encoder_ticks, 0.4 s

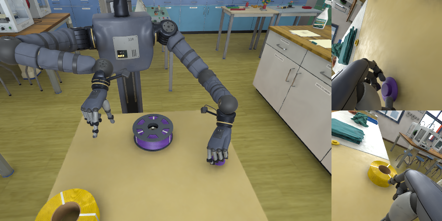R joints 103 37 -107 121 42 -90 123, 562 -140 153, 33 6 -94, 82 -51 26, 70, tips 15 -12 123, 16 102 125, 6 43 74, -10 40 66, -21 39 59. L joints 48 31 -32 69 57 -63 -51, 700 269 8, 29 20 -94, -56 83 0, 21, tips 16 -22 107, 17 -71 107, 6 -44 75, -10 -40 66, -21 -39 60. Torso joints 622. Base. Camera 1108 -57 621, -76 21 -61, 26 97 1
3217,2467,825,3419,2523,1023,3445,70,15,-12,123,16,102,125,6,43,74,-10,40,66,-21,39,59,2596,2399,1688,2831,2696,1332,1472,21,16,-22,107,17,-71,107,6,-44,75,-10,-40,66,-21,-39,60,622,0,0,2048

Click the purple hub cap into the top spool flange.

3216,2467,825,3419,2522,1023,3446,70,15,-12,123,16,105,123,6,43,74,-10,40,66,-22,40,59,2597,2399,1688,2831,2696,1332,1472,12,17,-27,107,18,-63,108,6,-44,75,-10,-40,66,-21,-39,60,622,0,0,2048
